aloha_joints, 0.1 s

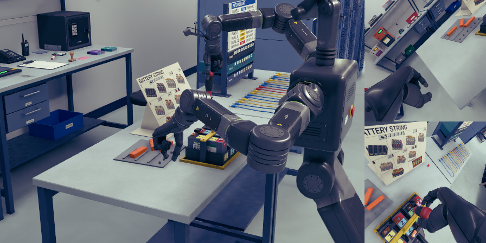R joints 130 33 -124 86 107 -93 119, 496 -228 310, -8 31 -95, 22 -92 -32, 35, tips 15 22 124, 24 70 125, 7 74 126, -11 43 56, -22 42 51. L joints 134 96 -127 128 76 -65 26, 366 371 201, 0 0 -100, -99 17 0, 6, tips 16 -32 124, 16 -62 126, 6 -43 74, -10 -40 66, -22 -39 59. Torso joints 374. Base. Camera -306 1658 792, 42 -85 -31, -90 -44 0
[2.343, 1.681, -2.212, 2.235, 1.319, -1.128, 0.457, 0.06, 0.016, -0.032, 0.124, 0.016, -0.062, 0.126, 0.006, -0.043, 0.074, -0.010, -0.040, 0.066, -0.022, -0.039, 0.059, 2.265, 0.568, -2.157, 1.504, 1.868, -1.624, 2.072, 0.36, 0.015, 0.022, 0.124, 0.024, 0.070, 0.125, 0.007, 0.074, 0.126, -0.011, 0.043, 0.056, -0.022, 0.042, 0.051, 0.374, 0.000, 0.000, 0.000]

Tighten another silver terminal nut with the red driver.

[2.342, 1.681, -2.214, 2.235, 1.317, -1.127, 0.458, 0.06, 0.015, -0.032, 0.124, 0.016, -0.062, 0.126, 0.006, -0.043, 0.074, -0.010, -0.040, 0.066, -0.021, -0.039, 0.059, 2.249, 0.646, -2.094, 1.577, 1.760, -1.516, 1.636, 0.39, 0.015, 0.020, 0.124, 0.024, 0.072, 0.125, 0.007, 0.075, 0.126, -0.010, 0.040, 0.059, -0.021, 0.040, 0.056, 0.375, 0.000, 0.000, 0.000]
